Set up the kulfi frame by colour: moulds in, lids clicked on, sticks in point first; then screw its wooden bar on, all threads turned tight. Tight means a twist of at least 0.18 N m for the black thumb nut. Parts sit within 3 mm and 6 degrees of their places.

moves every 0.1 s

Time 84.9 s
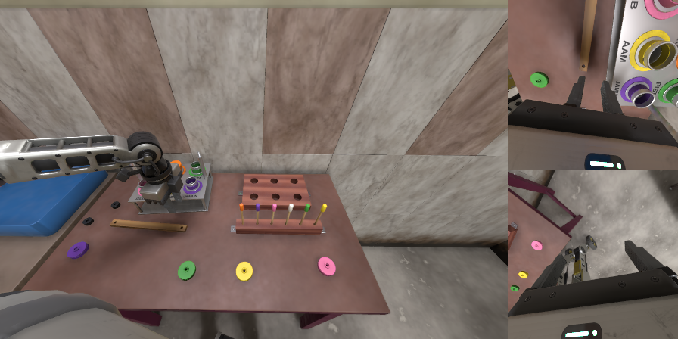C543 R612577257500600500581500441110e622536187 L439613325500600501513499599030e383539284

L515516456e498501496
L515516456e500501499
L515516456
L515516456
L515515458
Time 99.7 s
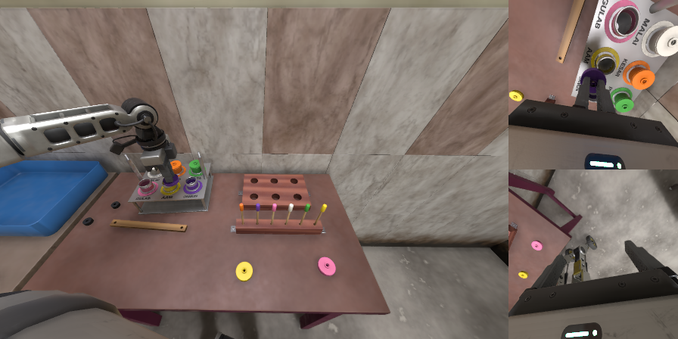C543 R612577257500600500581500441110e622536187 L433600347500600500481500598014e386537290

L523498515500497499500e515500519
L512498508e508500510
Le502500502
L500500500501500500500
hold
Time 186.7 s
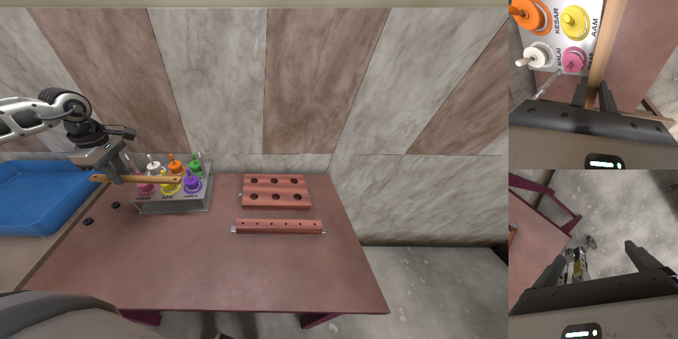C543 R612577257500600500581500441110e622536187 L403590338500600499498499400021e376533271

L515474542501496501500
L516482545501496501500
L517490546500496500500
L514498539500496500500e525500536
L510503528e518498522
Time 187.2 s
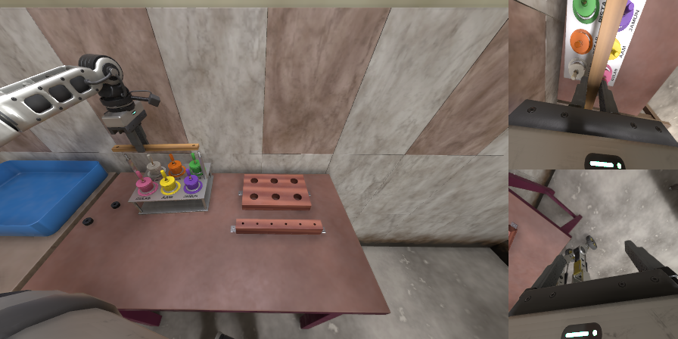C543 R612577257500600500581500441110e622536187 L412581361500600499506499400021e389536294

L504503514501499500500e510501512
L501502504
hold
hold
L500500500
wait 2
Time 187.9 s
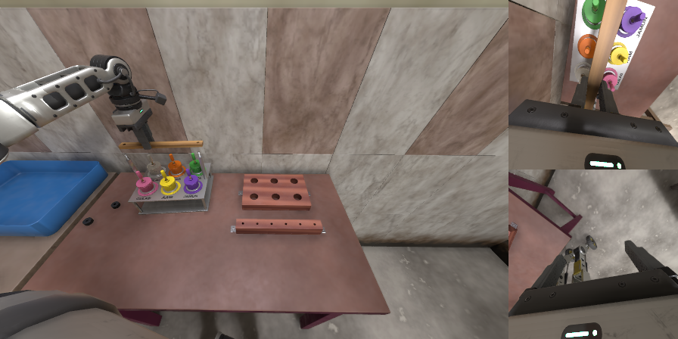C543 R612577257500600500581500441110e622536187 L413582365500600500507500400021e392536297

L500501494
L501503488
L501505487
L500506491
L500507495
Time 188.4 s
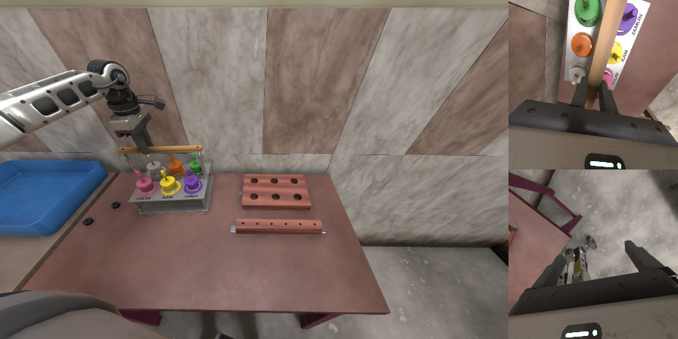C543 R612577257500600500581500441110e622536187 L413584361500600500507500400021e389537293

L500507499
L500508500
L499510500
L499511500
L499511500
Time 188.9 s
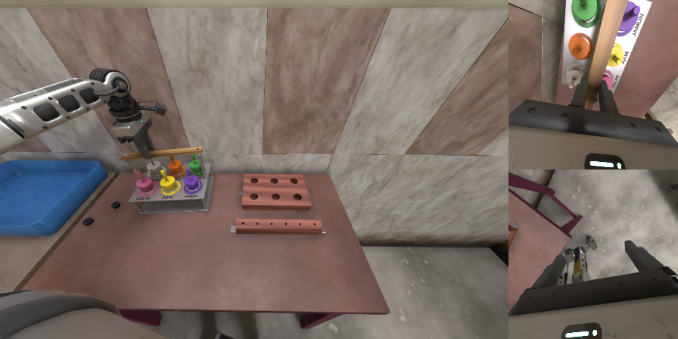C543 R612577257500600500581500441110e622536187 L413589360501600500507500400021e388538292

L500508500
L500504500
L501504500
hold
hold
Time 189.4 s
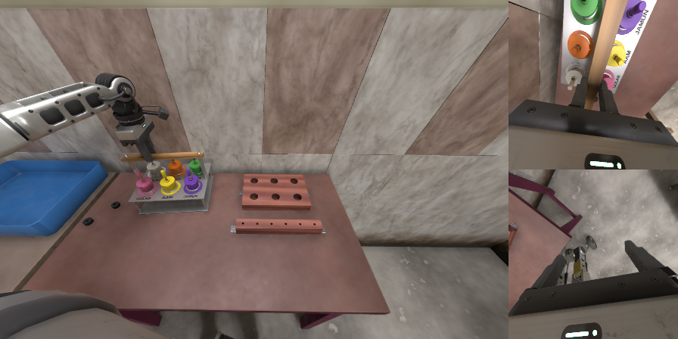C543 R612577257500600500581500441110e622536187 L413591360498600500507500400021e388538293

L500502500
L500502500500500498510
hold
hold
hold
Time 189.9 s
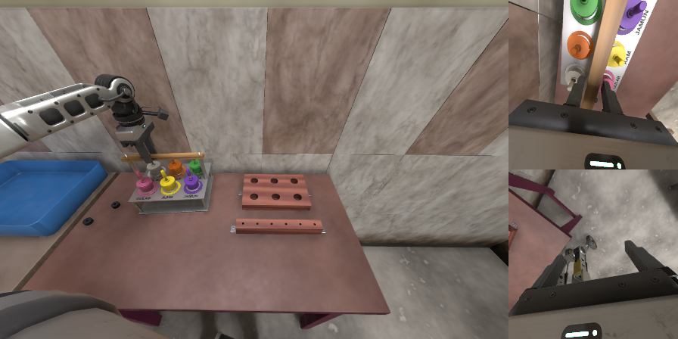C543 R612577257500600500581500441110e622536187 L413591360500600500507500400031e388538292

L501497500
L500487500
L497477497
L488476485500499500503
L478482473500499500504
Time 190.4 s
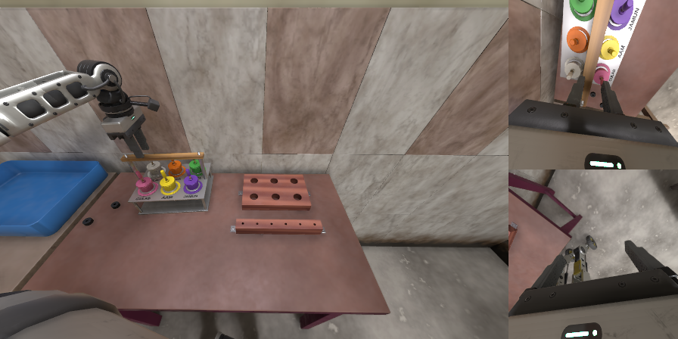C543 R612577257500600500581500441110e622536187 L409583355500600500508500400031e386536290

L470497467500499500500
L466514466500498500507
L465527472
L465534480500499500500
L466539490500499500500
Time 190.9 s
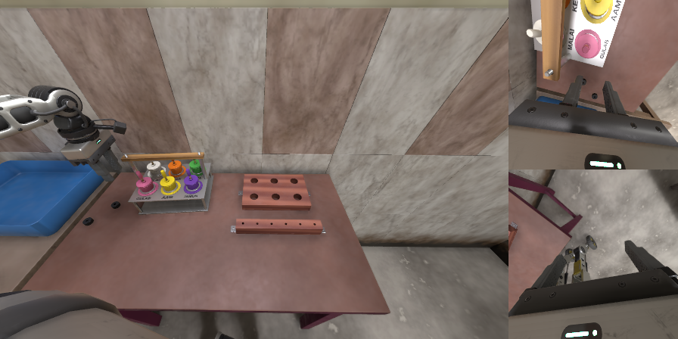C543 R612577257500600500581500441110e622536187 L393592341500600500510500401038e376533271

L468542497
L470544502500499500500
L471545506500499500504
L472545507500499500500
L473543506500499501500
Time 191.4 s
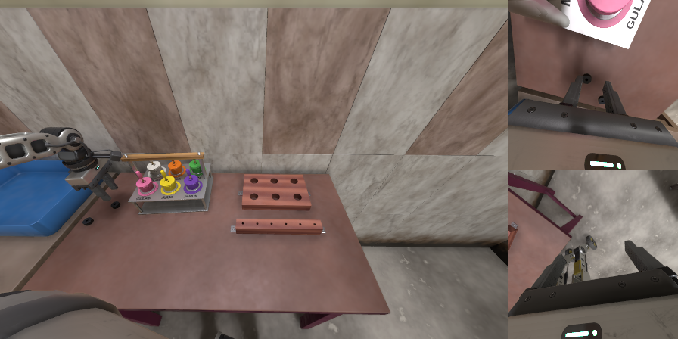C543 R612577257500600500581500441110e622536187 L376616342501600500512500401038e378536275

L477535505500499501500
L483525504
L492513502
L498504501
hold
hold
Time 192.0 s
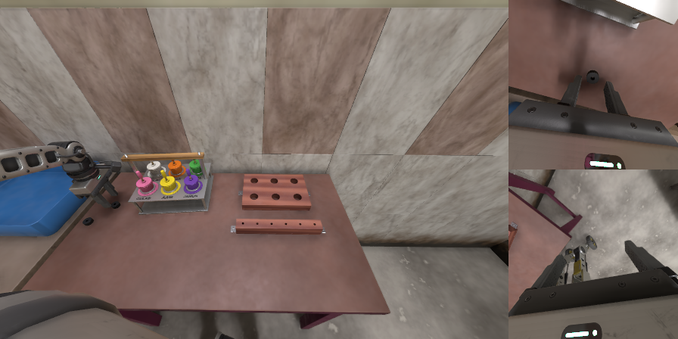C543 R612577257500600500581500441110e622536187 L368628344500600500513500401042e381541280

hold
L500500500
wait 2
L499508500
L499516500
L499519500
L499517500
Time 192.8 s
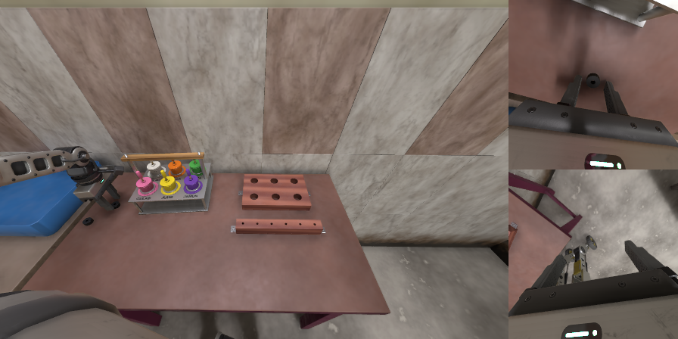C543 R612577257500600500581500441110e622536187 L368634344500600500513500401042e382544282

L500510500
hold
L500500500
L500500500500500500472
hold
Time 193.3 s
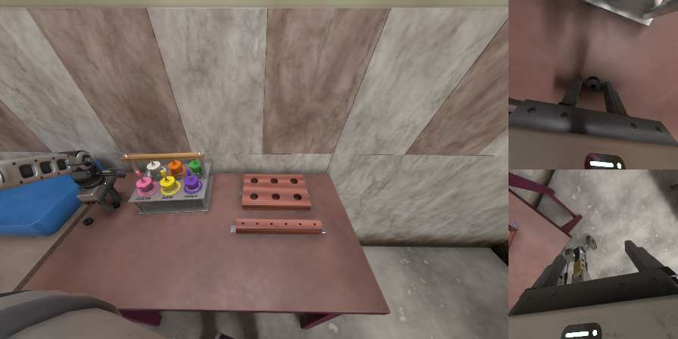C543 R612577257500600500581500441110e622536187 L368636344500600500513500401025e383545283

hold
hold
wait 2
L500490500
L500478501500499500500
L503465504500497500500
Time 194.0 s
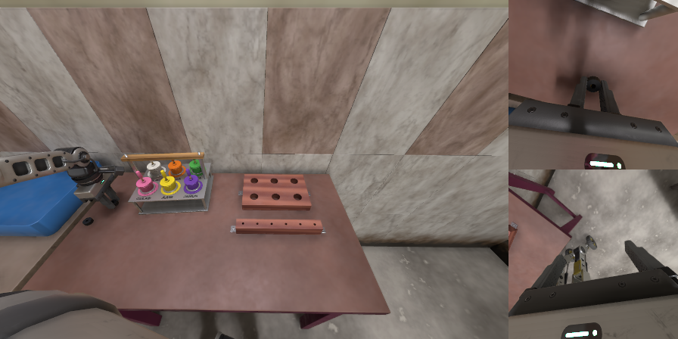C543 R612577257500600500581500441110e622536187 L368632344499600500513500401023e382543282

L506457507500494500500
L509455511500490500500
L512456514500488499500
L514457516500487499500
L515457516500486500500
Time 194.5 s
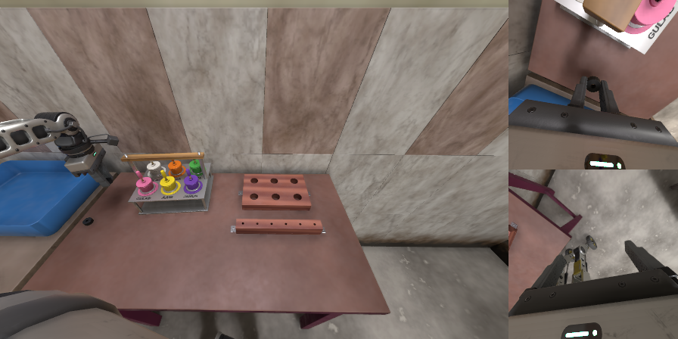C543 R612577257500600500581500441110e622536187 L373607350500600500532500405023e380538280

Re501500500 L516457516500485500500e505493511
L516458517500485500500e507493515
L519461516500485500500e508494516
L523467514500484500500
L528476511500484500500
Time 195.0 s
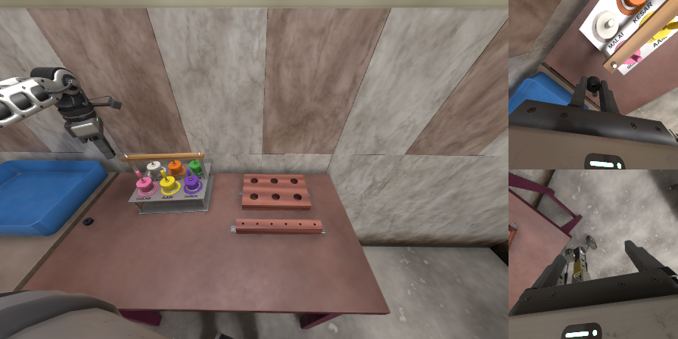C543 R612577257500600500581500441110e622536187 L383585359500600500558500419023e384534287

L531486508500484500500
L527496504500487500500
L522503501500491499500
L512504500
L504502500500499500500
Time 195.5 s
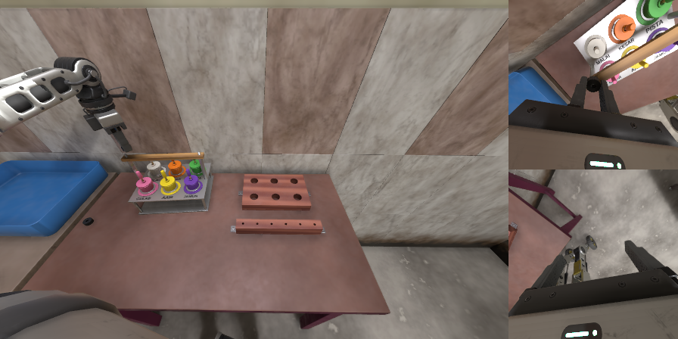C543 R612577257500600500581500441110e622536187 L396583361500600500574500432023e386535290

hold
hold
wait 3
L497501497
L494503494
L493505493
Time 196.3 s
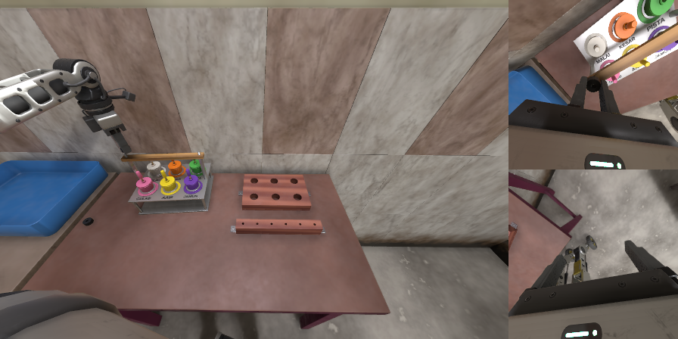C543 R612577257500600500581500441110e622536187 L396583360500600500574500432023e385535289

L495505495
L498505497
L500506499
L500507500
L500506500500503500500
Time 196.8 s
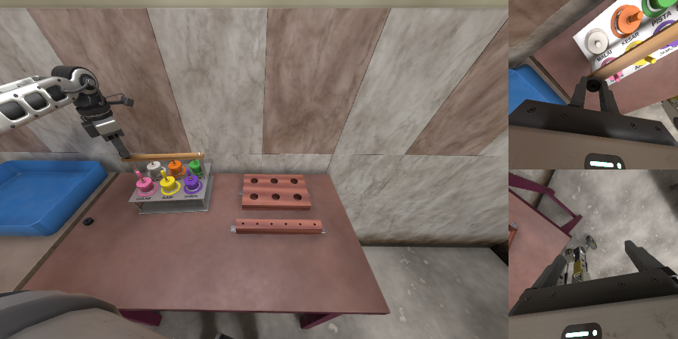C543 R612577257500600500581500441110e622536187 L394587359500600500574500432023e384535287

L500504500500522500500
L500502500500542500500
L500502500500550500500
L500502500500552500500
L500502500500553500500
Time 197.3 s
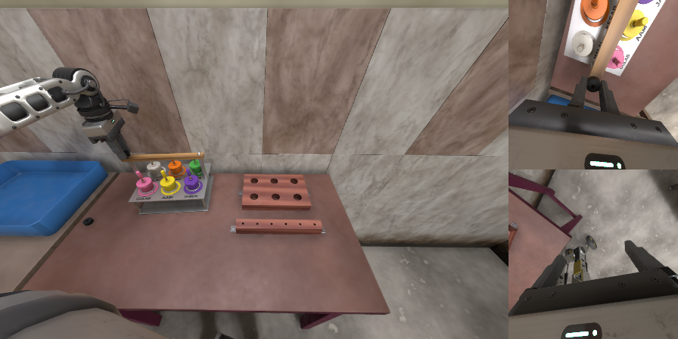C543 R612577257500600500581500441110e622536187 L394587359500600500511500401023e384536287

L500502500500553500500
L500502500500553501500
L500502500500552501500
L500502500500552500500
L500502500500553500500
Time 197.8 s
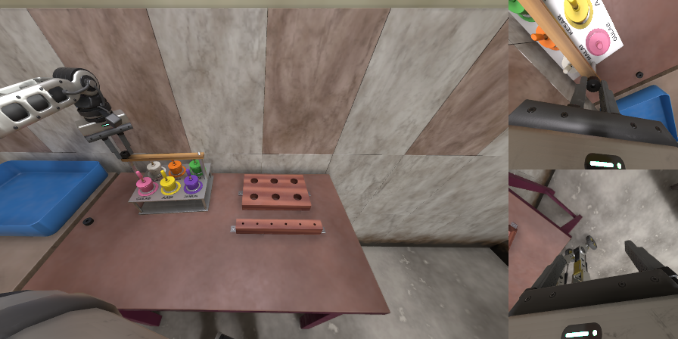C543 R612577257500600500581500441110e622536187 L394587359500600500423500436023e384536287

L500502500500553501500e499498499
L500502500500553501500
L500502500500553500500
L500502500501553500500
L500502500501552500500
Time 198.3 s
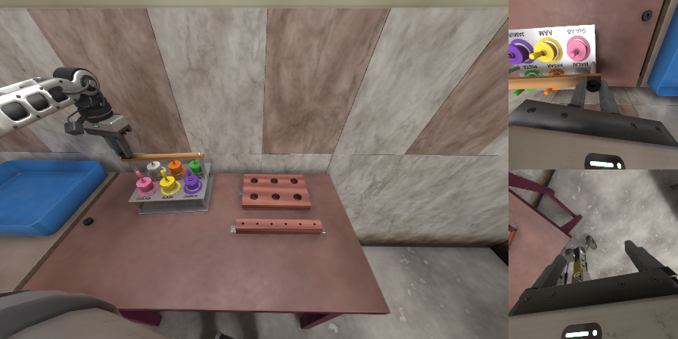C543 R612577257500600500581500441110e622536187 L394587359500600500405500530023e384535287

L500502500500552500500
L500502500501553500500
L499502500501553500500
L499502500500553500500
L499502500501553500500e498497499
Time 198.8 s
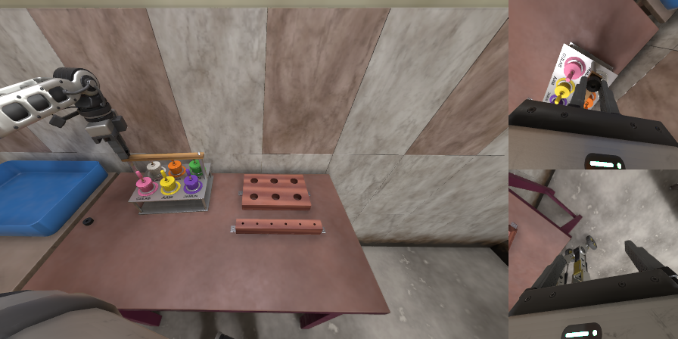C543 R612577257500600500581500441110e622536187 L394587359500600500464500593023e384536288

L500502500501552500500
L499502500501552500500
L499502500501553500500
L499502500501553500500
L499502500501553500500
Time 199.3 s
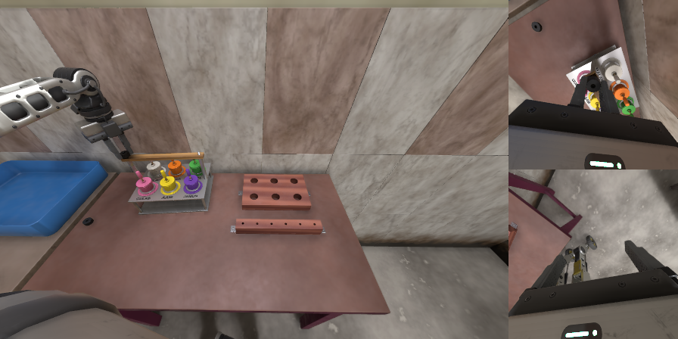C543 R612577257500600500581500441110e622536187 L394587359500600500566500575023e384535287

L500502500501552500500
L500502500500552500500
L500502500500549500500
L499502500500531500500
L499502500500511500500
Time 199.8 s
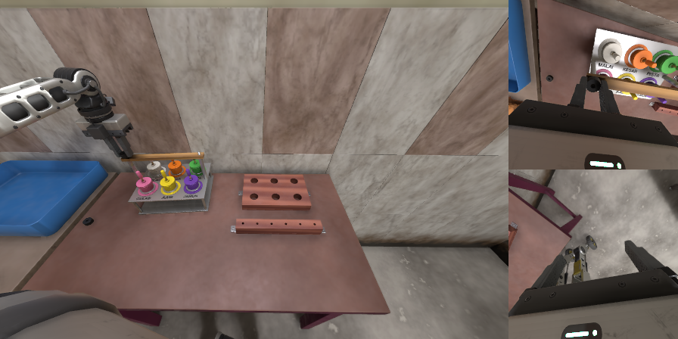C543 R612577257500600500581500441110e622536187 L394587359500600500600500500023e384535287

hold
hold
L500501500500500500512
L500500500500497500500
L500500500500479500500
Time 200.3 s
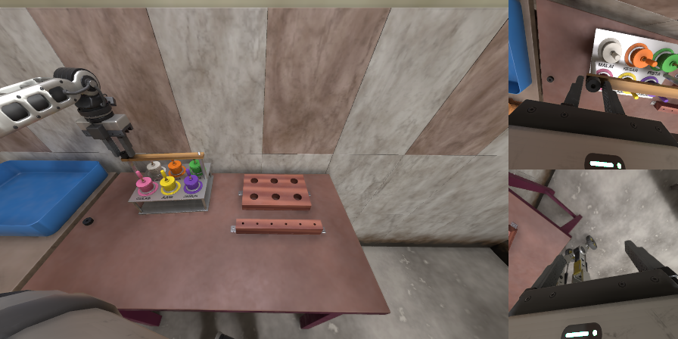C543 R612577257500600500581500441110e622536187 L394587359500600500600500505035e384535287

L500499500501459500500
L500499500501450500500e498496499
L499500500500449500500
L500500500500449499500
L500500500500448499500
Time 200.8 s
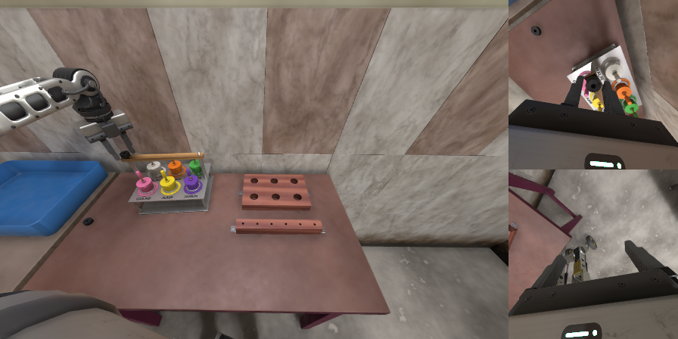C543 R612577257500600500581500441110e622536187 L394587358500600500555500584035e384535287

L500500500500448500500
L500500500500449500500
L500500500500449500500
L500500500500449500500
L500500500500449500500
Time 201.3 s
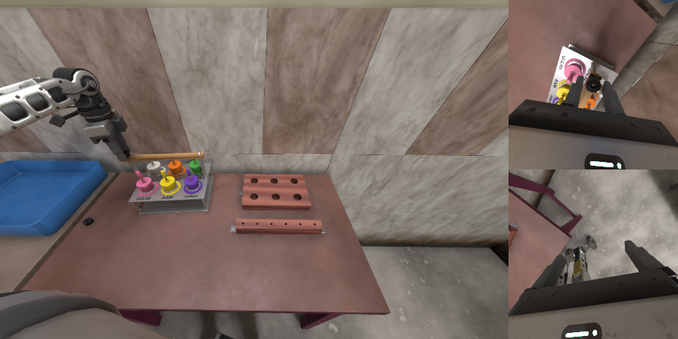C543 R612577257500600500581500441110e622536187 L394587359500600500461500592035e384535287

L500500500500448500500
L500500500500448500500
L500500500500449500500
L500500500500449500500
L500500500500449500500e499497499
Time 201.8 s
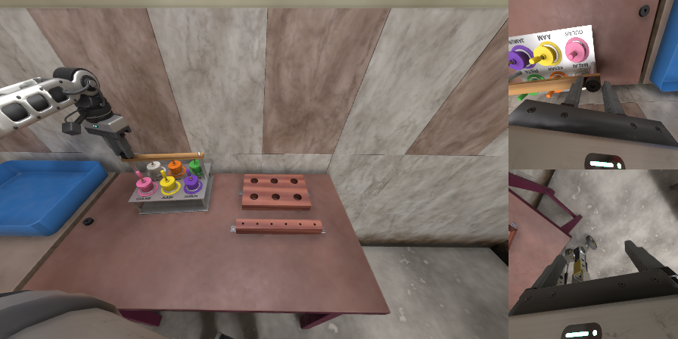C543 R612577257500600500581500441110e622536187 L394587359500600500402500518035e384536287

L500500500500448500500
L500500500501448500500
L500501500500449500500
L500500500500449500500
L500500500500449500500
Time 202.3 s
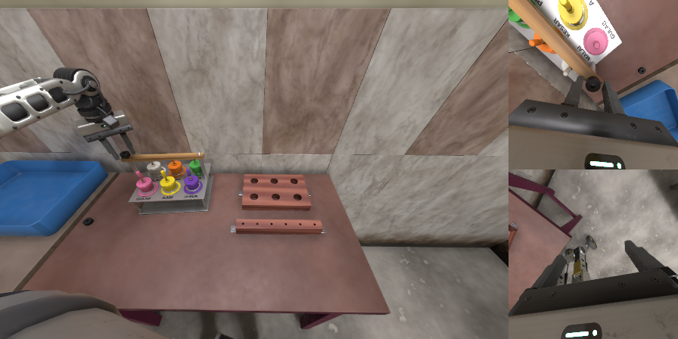C543 R612577257500600500581500441110e622536187 L394587359500600500430500428035e384535287

L500500500500449500500
L500500500500448500500
L500500500500448500500
L500500500500449500500
L500500500500449500500
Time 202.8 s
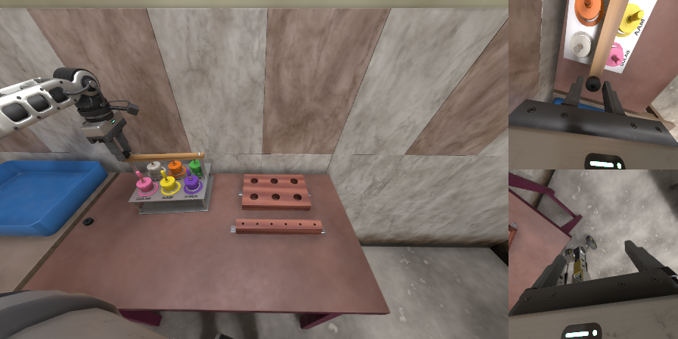C543 R612577257500600500581500441110e622536187 L394587359500600500521500402035e384536287

L500500500500449500500e499497500
L500500500500449500500
L500499500501448500500
L500500500500452500500
L500500500500471499500
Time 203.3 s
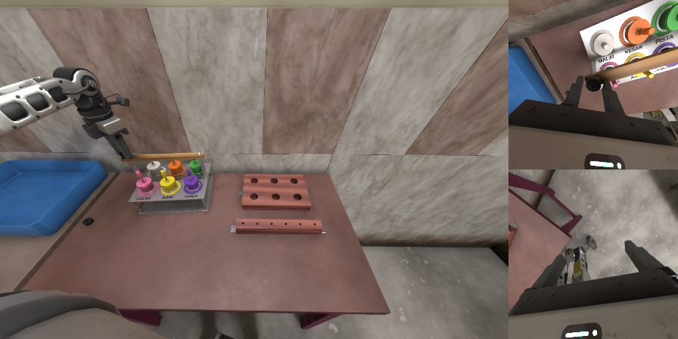C543 R612577257500600500581500441110e622536187 L394587359500600500590500457035e384535287

L500500500500490499500
L500500500500498500500
L500500500500500500478
hold
hold
